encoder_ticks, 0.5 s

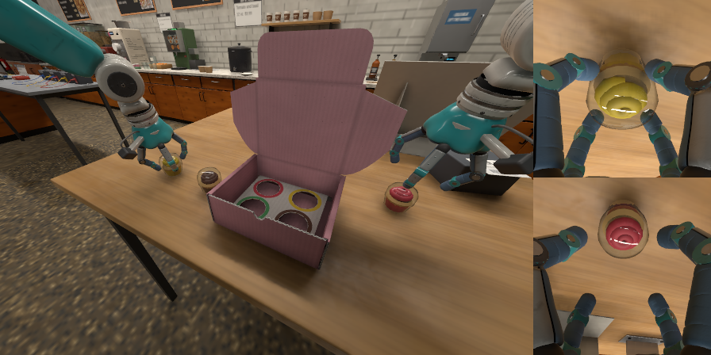R joints 62 61 -70 111 65 -74 21, 470 -257 964, 25 1 -97, 69 70 19, 75, tips 0 -44 123, 44 0 123, 0 44 123, -44 0 123. L joints 88 50 -119 80 94 -38 3, 564 312 901, 25 0 -97, -68 72 -17, 52, tips 0 33 123, 33 0 122, 0 -33 123, -33 0 123. Torso joints 540. Base. Head 5 36. Camera 164 8 1150, 81 7 -58, 9 -100 0
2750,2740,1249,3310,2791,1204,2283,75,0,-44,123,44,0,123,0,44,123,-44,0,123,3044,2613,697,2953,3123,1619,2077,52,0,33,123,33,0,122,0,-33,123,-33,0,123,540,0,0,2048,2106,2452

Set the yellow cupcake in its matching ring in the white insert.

2750,2740,1249,3311,2791,1204,2283,74,0,-44,123,44,0,123,0,44,123,-44,0,123,3099,2635,707,3023,3113,1581,2109,37,0,26,121,22,0,120,0,-22,120,-22,0,120,540,0,0,2048,2106,2452
